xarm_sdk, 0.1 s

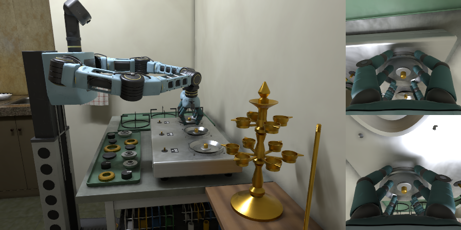R 593 -58 961, 1 21 -98, -100 3 0, 43, tips 19 -30 131, 19 29 131, -19 31 131, -19 -31 131. L 594 53 961, -1 -20 -98, 100 -3 0, 41, tips 19 29 131, 19 -28 131, -19 -30 131, -19 30 131. Base. Camera 450 -1253 1302, 5 97 -25, 100 -5 -2
right.set_servo_cartesian([592.9, -57.5, 960.9, 179.9, 11.9, -91.8])
right.set_gripper_position(324)
right.move_thumb(18.6, -29.8, 130.8)
right.move_index(18.6, 28.9, 130.8)
right.move_middle(-18.6, 30.9, 131.2)
right.move_ring(-18.6, -31.0, 131.2)
left.set_servo_cartesian([594.1, 53.1, 960.8, -180.0, 11.5, 88.5])
left.set_gripper_position(313)
left.move_thumb(18.6, 29.1, 130.9)
left.move_index(18.6, -28.2, 130.8)
left.move_middle(-18.6, -30.0, 131.0)
left.move_ring(-18.6, 30.3, 130.8)
base.move(0.0, 0.0, 0.0)

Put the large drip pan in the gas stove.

right.set_servo_cartesian([592.7, -57.9, 966.1, 179.8, 11.9, -91.9])
right.set_gripper_position(502)
right.move_thumb(18.6, -42.8, 130.8)
right.move_index(18.6, 39.9, 130.8)
right.move_middle(-18.6, 39.1, 131.2)
right.move_ring(-18.6, -39.2, 131.2)
left.set_servo_cartesian([595.4, 54.9, 965.9, -180.0, 11.6, 88.5])
left.set_gripper_position(204)
left.move_thumb(18.6, 22.1, 129.9)
left.move_index(18.6, -19.2, 129.8)
left.move_middle(-18.6, -21.0, 130.0)
left.move_ring(-18.6, 21.3, 129.8)
